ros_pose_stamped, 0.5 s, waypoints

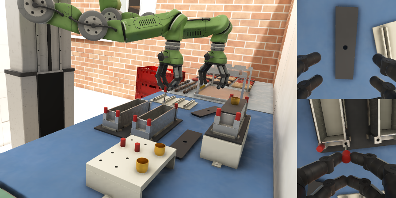R 435 175 134, 0 0 -100, -100 7 0, 7, tips 18 -12 146, 18 12 145, -18 6 143, -18 -5 143. L 562 376 141, 0 0 -100, -96 28 0, 71, tips 19 44 146, 18 -44 147, -18 -43 147, -18 44 146. Base. Camera 793 -649 325, -46 85 -27, 87 49 8
right_pose: {position: {x: 0.4346, y: 0.1745, z: 0.1345}, orientation: {x: 0.680, y: -0.733, z: 0.001, w: 0.001}}
right_gripper: {position: 0.0073}
right_thumb: {thumb_x: 0.0184, thumb_y: -0.0116, thumb_z: 0.1458}
right_index: {index_x: 0.0184, index_y: 0.0117, index_z: 0.1454}
right_middle: {middle_x: -0.0184, middle_y: 0.0060, middle_z: 0.1432}
right_ring: {ring_x: -0.0184, ring_y: -0.0053, ring_z: 0.1434}
left_pose: {position: {x: 0.5624, y: 0.3762, z: 0.1412}, orientation: {x: -0.598, y: 0.801, z: -0.001, w: 0.002}}
left_gripper: {position: 0.0713}
left_thumb: {thumb_x: 0.0185, thumb_y: 0.0437, thumb_z: 0.1465}
left_index: {index_x: 0.0184, index_y: -0.0436, index_z: 0.1466}
left_middle: {middle_x: -0.0184, middle_y: -0.0435, middle_z: 0.1467}
left_ring: {ring_x: -0.0184, ring_y: 0.0436, ring_z: 0.1464}
base: {forward: 0.0000, left: 0.0000, turn_left: 0.000}

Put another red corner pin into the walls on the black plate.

right_pose: {position: {x: 0.4360, y: 0.1742, z: 0.1277}, orientation: {x: 0.681, y: -0.733, z: 0.000, w: 0.000}}
right_gripper: {position: 0.0000}
right_thumb: {thumb_x: 0.0184, thumb_y: -0.0002, thumb_z: 0.1411}
right_index: {index_x: 0.0184, index_y: -0.0046, index_z: 0.1374}
right_middle: {middle_x: -0.0184, middle_y: -0.0046, middle_z: 0.1375}
right_ring: {ring_x: -0.0184, ring_y: 0.0048, ring_z: 0.1388}
left_pose: {position: {x: 0.5620, y: 0.3761, z: 0.1414}, orientation: {x: -0.598, y: 0.801, z: 0.000, w: 0.001}}
left_gripper: {position: 0.0718}
left_thumb: {thumb_x: 0.0185, thumb_y: 0.0443, thumb_z: 0.1464}
left_ring: {ring_x: -0.0184, ring_y: 0.0437, ring_z: 0.1464}
base: {forward: 0.0005, left: -0.0001, turn_left: 0.000}
